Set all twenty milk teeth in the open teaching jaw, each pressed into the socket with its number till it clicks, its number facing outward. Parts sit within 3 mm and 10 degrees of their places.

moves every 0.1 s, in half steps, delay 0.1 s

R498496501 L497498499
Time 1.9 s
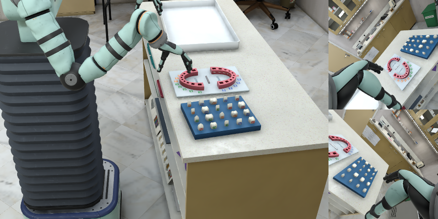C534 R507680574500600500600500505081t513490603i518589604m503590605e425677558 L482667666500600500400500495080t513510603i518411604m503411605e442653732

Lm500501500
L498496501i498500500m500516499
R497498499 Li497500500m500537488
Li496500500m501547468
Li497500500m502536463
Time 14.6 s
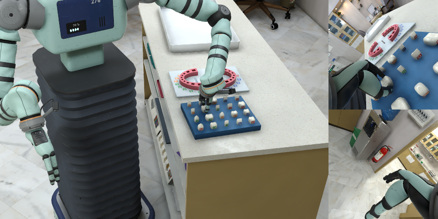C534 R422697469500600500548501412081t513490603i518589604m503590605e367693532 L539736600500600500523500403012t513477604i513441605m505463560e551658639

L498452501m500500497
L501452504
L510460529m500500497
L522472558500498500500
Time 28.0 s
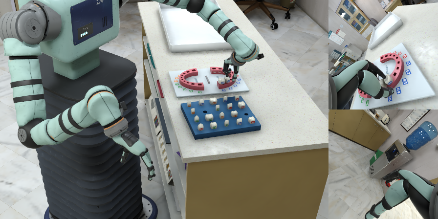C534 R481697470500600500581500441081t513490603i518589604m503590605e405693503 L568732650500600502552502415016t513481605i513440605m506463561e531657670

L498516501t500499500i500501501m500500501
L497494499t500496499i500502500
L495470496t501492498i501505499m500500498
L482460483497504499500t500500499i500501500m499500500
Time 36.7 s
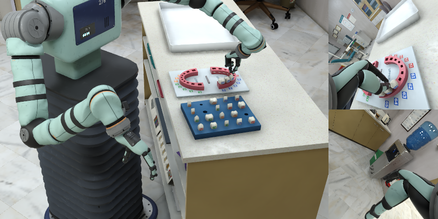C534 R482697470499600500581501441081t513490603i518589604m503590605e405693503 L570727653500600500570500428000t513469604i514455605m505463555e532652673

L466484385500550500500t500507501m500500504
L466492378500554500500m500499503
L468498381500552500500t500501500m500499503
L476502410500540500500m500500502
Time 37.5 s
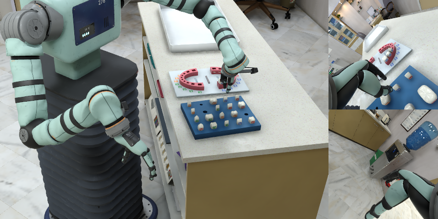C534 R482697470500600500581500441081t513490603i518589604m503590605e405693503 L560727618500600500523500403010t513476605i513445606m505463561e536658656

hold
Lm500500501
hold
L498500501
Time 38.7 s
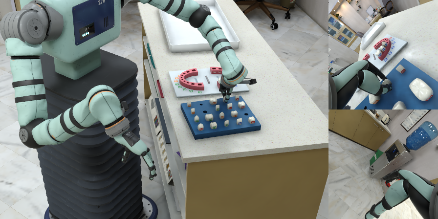C534 R482697470500600500581500441081t513490603i518589604m503590605e405693503 L560738618500600500523500403004t513473605i513449606m505463562e533665653

Lt500495498i501507497m500500499
Lt500493498i501508497m500500497
L498490501t501492498e498504501
L498480501i501506498m500500497
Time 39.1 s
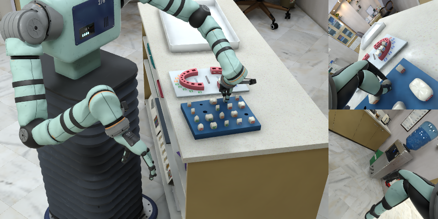C534 R482697470499600500581501441081t513490603i518589604m503590605e405693503 L560738618500600500523500403003t513473604i513451605m506463560e533666654

L498468501m500500497
L498456501
L497452499
L499450503500498500500m500500497
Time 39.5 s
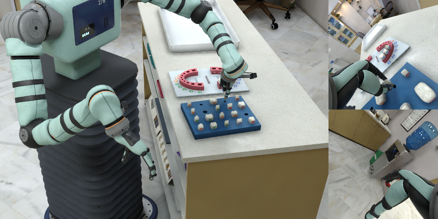C534 R482697470500600500581500441081t513490603i518589604m503590605e405693503 L560729618501600500523500403003t513473604i513451605m506463557e535660656

L507460524500488500500
L514472549499472503500
L521482578499456503500
L528486599500444500500
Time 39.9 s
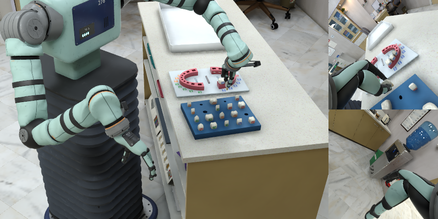C534 R482697470500600500581501441081t513490603i518589604m503590605e405693503 L563723628500600500542500409003t513473604i513451605m506463555e536653663

L531490607500440500500
L530496605500440500500
L528498599502444499500
L524496585502450499500
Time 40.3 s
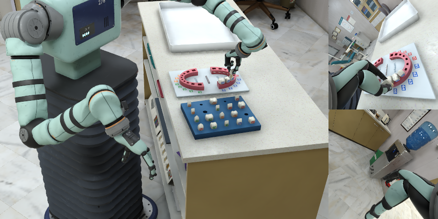C534 R482697470500600500581500441081t513490603i518589604m503590605e405693503 L570723652500600500578500437003t513472604i513451605m506463555e533649672

L519500564500464500500
L512506543500476500500
L503508522502488499500
L499506506
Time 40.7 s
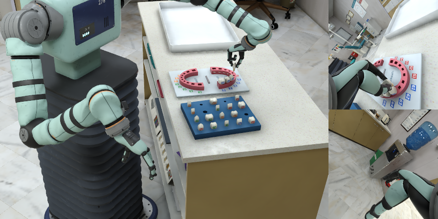C534 R482697470499600500581501441081t513490603i518589604m503590605e405693503 L574724662499600500589500455003t513472604i513451605m506463555e533650673

hold
L496498498
hold
L497496499
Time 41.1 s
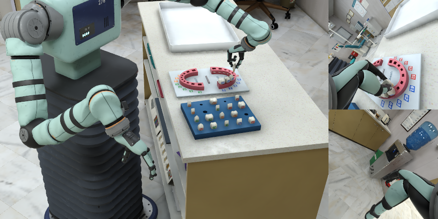C534 R482697470499600500581501441081t513490603i518589604m503590605e405693503 L574725662500600500589500454003t513472604i513451605m506463555e533651672

L497498499500498500500
L497512499500494500500
L497524499500490500500
L496526498
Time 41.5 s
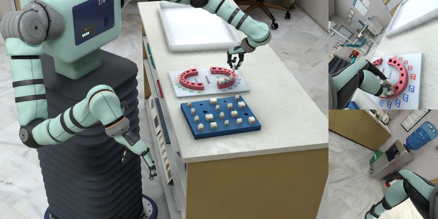C534 R482697470499600500581501441081t513490603i518589604m503590605e405693503 L574728662499600500591500458003t513472604i513451605m506463555e533653670

L496522498
L497518499
L497518499t501494499i500505499m500500499
L497516499t500498500i500502500m500500499
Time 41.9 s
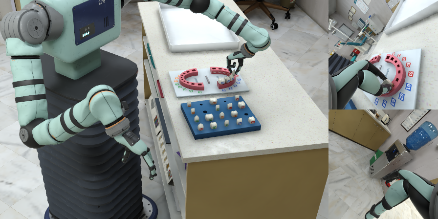C534 R482697470499600500581501441081t513490603i518589604m503590605e405693503 L573734662499600500591500459003t513472604i513450605m506463555e533657667

L497512499t500501500i500499500m500500501
L498506501t500502500m500500501
Li500498499
L497490499t500502500i500498500
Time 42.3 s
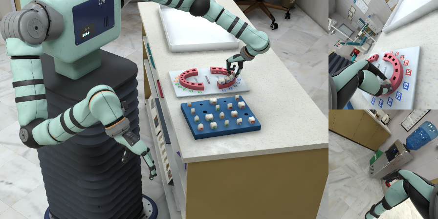C534 R482697470499600500581501441081t513490603i518589604m503590605e405693503 L574736662500600500591500459006t512474605i513449605m506463555e532658666

L497480499t500496500i500503500m500501507
L499482498t500494500
L499486498t500494500i500505500
L497492499500498500500t500494500i501505500
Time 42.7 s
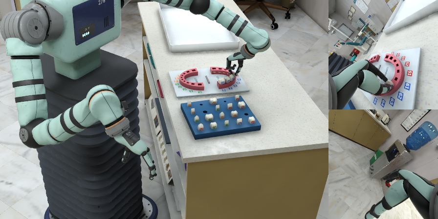C534 R482697470499600500581501441081t513490603i518589604m503590605e405693503 L574733662500600500591500459000t513470605i513451606m506464562e533657667

Lt500494500i501505500
Lt500497499
Lt501494498i501505498m500500499
Lt501492497i501507497m500500497
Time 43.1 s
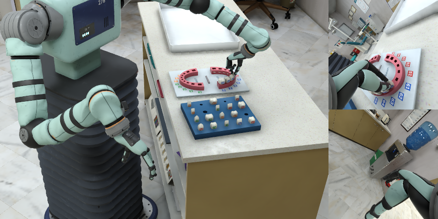C534 R482697470500600500581501441081t513490603i518589604m503590605e405693503 L574733662500600500591500460000t513469605i514454606m506464562e533656668

L498500501
L498504501t501491497i501508497m500500497
L497510499m500500497
L497516499
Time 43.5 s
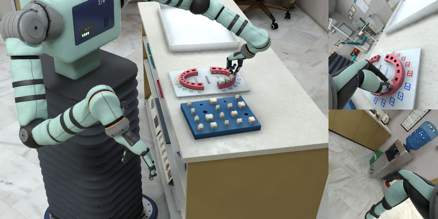C534 R482697470500600500581500441081t513490603i518589604m503590605e405693503 L574734662500600500591500460000t512468605i514454606m506464558e533657667

L497522502
L497522502m500500497
hold
L498520501
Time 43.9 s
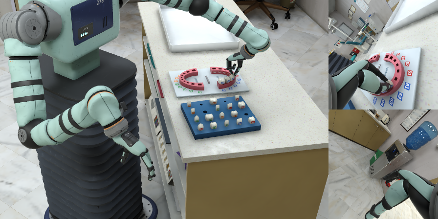C534 R481697470500600500581500441081t513490603i518589604m503590605e405693503 L574734662500600500591500460000t512468605i514454605m506463555e533658665

hold
L498514501t501493498i501507498m500499500
L498486501t500498500i500503500m500499500
L497456502t500501500i500499500m500500501
L497446502t500502500m500501500
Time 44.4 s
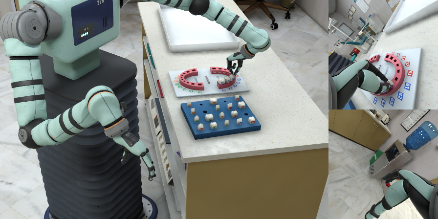C534 R482697470499600500581501441081t513490603i518589604m503590605e405693503 L574732662500600500591500459000t512467604i514455606m506463555e533655669

L496456501t500506500i499494500m500501502
L494476499t500510500i499490500m500499503
Lm500500504
hold
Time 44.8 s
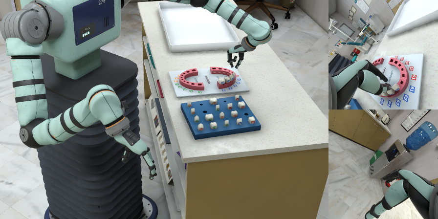C534 R482696470500600500581500441081t513490603i518589604m503590605e405693503 L573725662500600500591500460006t512474605i513448605m506463557e533651672

Lm499500502
L498496501m499500502
hold
Lm500500502 B499501496
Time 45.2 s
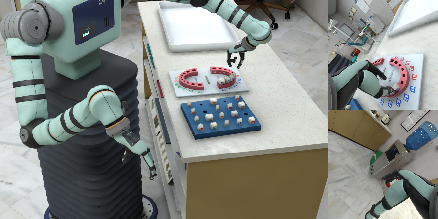C534 R482697470499600500581501441081t513490603i518589604m503590605e405693503 L574725662500600500591500460011t512478604i513444605m505463560e533651672

Lm500500502 B496503482
B493506465
B490509451
B488511443
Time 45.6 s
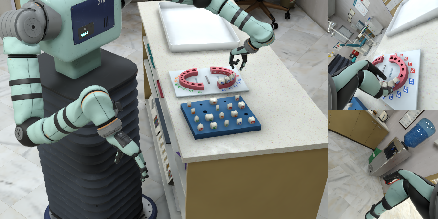C534 R472697469500600500576501435081t513490603i518589604m503590605e395693510 L578725653500600500588500453011t512478604i513444606m505463562e539651665

B488511442
B490510450
B492507463
B496503481
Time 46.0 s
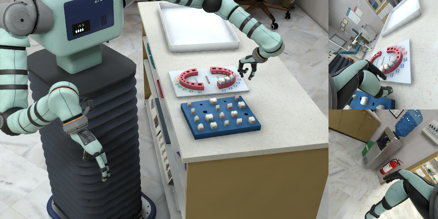C534 R449696471500600500565500424081t513490603i518589604m503590605e381693521 L584725635500600500579500439012t512478604i513444606m505463562e547651653

L498496497
hold
hold
hold
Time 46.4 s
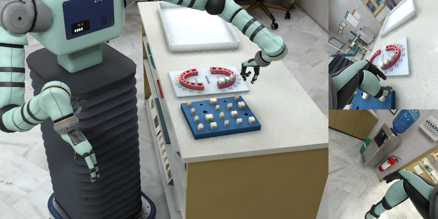C534 R447697470500600500563501423081t513490603i518589604m503590605e381693522 L584725632500600500578500437012t512478604i513444606m505463562e547651652

L489496476499510498500
L480496441499522498500
L472496408500534500500
L464496382500542500500
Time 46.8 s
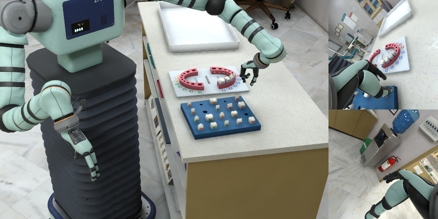C534 R447696471500600500563500423081t513490603i518589604m503590605e381693522 L582725623500600500570500429012t512478604i513444606m505463562e548652647

L461496374500546500500
L459496375500546500500
L462496386500542500500
L466496400499538498500
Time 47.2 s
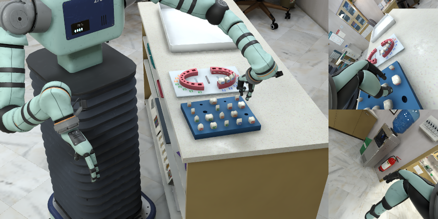C534 R447697470499600500563501423081t513490603i518589604m503590605e381693522 L574725596500600500542500409012t512478604i513444606m505463562e547656629

L476502425499528498500
L484508451500518500500
L490510475498510501500
L497508495
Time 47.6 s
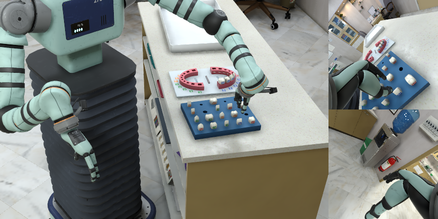C534 R447697470500600500563501423081t513490603i518589604m503590605e381693522 L569726581500600500523500403012t512478604i513444606m505463562e544659619

L498504504499500498500
hold
hold
hold
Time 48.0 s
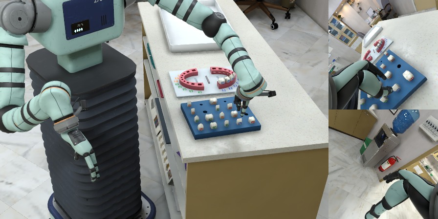C534 R447697470500600500563501423081t513490603i518589604m503590605e381693522 L569728581500600500523500403012t512478604i513444606m505463562e544659619

hold
hold
L499498498
hold
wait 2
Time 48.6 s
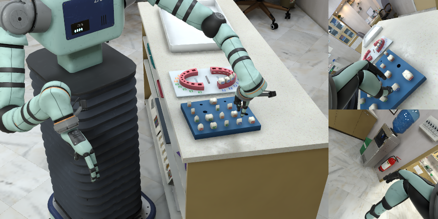C534 R447697470500600500563501423081t513490603i518589604m503590605e381693522 L569728580500600500523500403012t512478604i513444606m505463562e543659618

L498514501
L498532501
L498536501
L498534501t500497500i500504500
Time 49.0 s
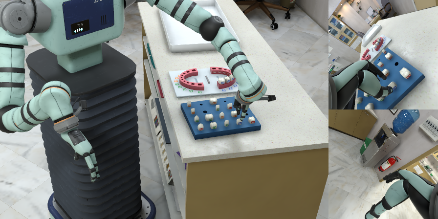C534 R447697470500600500563501423081t513490603i518589604m503590605e381693522 L569734580500600500523500403012t512478604i513444606m505463562e541663616

L498524501t500495500i500506500
L497512502
L497504502t501495500i501506500
Lt501497500i501506500
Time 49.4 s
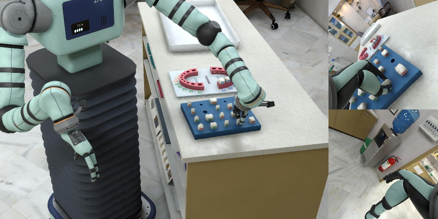C534 R447697470500600500563501423081t513490603i518589604m503590605e381693522 L569738580500600500523500403005t512474605i513449606m505463562e539665614

Lt501497499i501504499
L498496501t501494498i501507497m500500497
L500490500t500493498
L500480500t500491498i501508498
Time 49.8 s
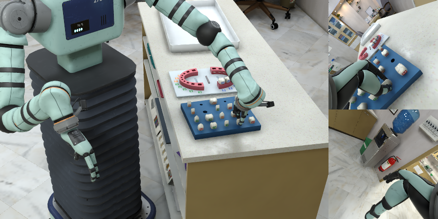C534 R447697470500600500563501423081t513490603i518589604m503590605e381693522 L569737580500600500523500403004t513474604i513451605m505463560e539665614

L498468501i501508498m500500497
L497456502
L497450502
L498450508501498502500t501492498i501509497m500500497
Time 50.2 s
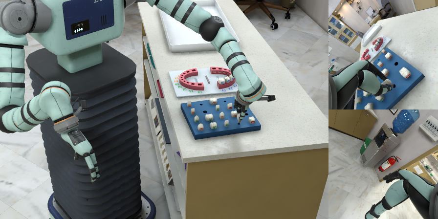C534 R447697470500600500563501423081t513490603i518589604m503590605e381693522 L569729580501600499523499403003t512473605i513450606m505463558e543661618

L501460531501488502500
L503470561500474500500
L507478599500460500500
L508484630499448503500
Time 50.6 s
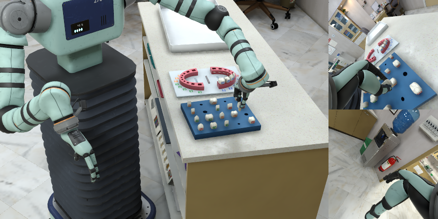C534 R447697470500600500564501423081t513490603i518589604m503590605e381693522 L570722593501600500540499408003t512473605i513451606m505463555e548654632

L509490641499442503500
L509496641501440502500
L507498640501442502500
L507498640501442502500
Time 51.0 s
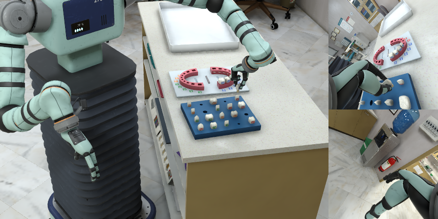C534 R447697470500600500564500423081t513490603i518589604m503590605e381693522 L572722624500600500576499435003t512473605i513451606m505463555e547647657

L509496639501442502500
L508496637500444500500
L507498625500448500500
L505498610500454500500
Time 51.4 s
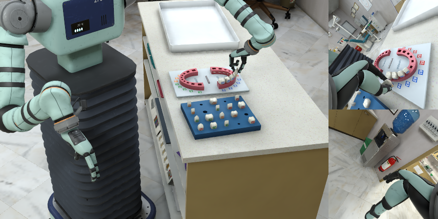C534 R447697470500600500564500423081t513490603i518589604m503590605e381693522 L574722653500600500596500472003t512473605i513451606m505463555e542640673

L504502584500466500500
L502508557502478499500
L499510527502488499500
L497508507
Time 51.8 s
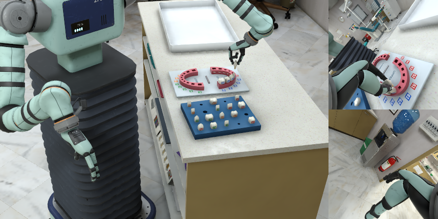C534 R447697470500600500563501423081t513490603i518589604m503590605e381693522 L575724667500600500600500492003t512473605i513451606m505463555e540641677

hold
hold
hold
L496512501500494500500
L496526501500490500500
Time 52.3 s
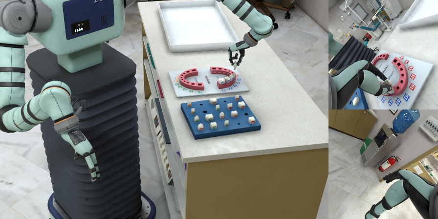C534 R447697470500600500563501423081t513490603i518589604m503590605e381693522 L575725667500600500600500492003t512473605i513451606m505463555e540642676

L496528501500494500500
L497522499
L497518499
L497518499t502494498i501506498m500500499
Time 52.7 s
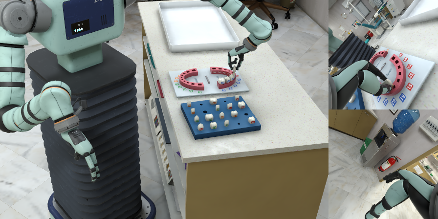C534 R447697470500600500563501423081t513490603i518589604m503590605e381693522 L575732667500600500600500496003t512473605i513451606m505463555e540648674

L497516499t500498500i500502500
L497514499t500501500i500499500m500500501
L498506501i500499500m500500501
Lt500502500i500498500
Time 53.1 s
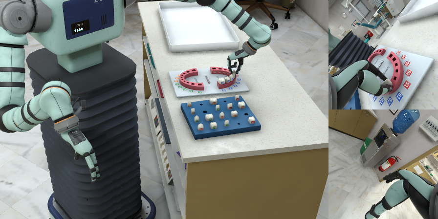C534 R447697470500600500563501423081t513490603i518589604m503590605e381693522 L575736667500600500600500496005t512475605i513450606m505463555e540651672

L497490499t500502500i500497500
L499482498t501496499i501504499m500500507
L499482498t501491498i501509498m500501505
L498486501t501490497i501510497m500500501
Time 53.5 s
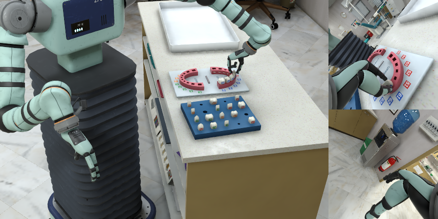C534 R447697470500600500563501423081t513490603i518589604m503590605e381693522 L575734667500600500600500496005t512474605i514450606m505463559e540649673

Lt500496500i500503500m500500502
Lt500501500
L497498499t501498500i501504499m500500501
Li501505498m500500497
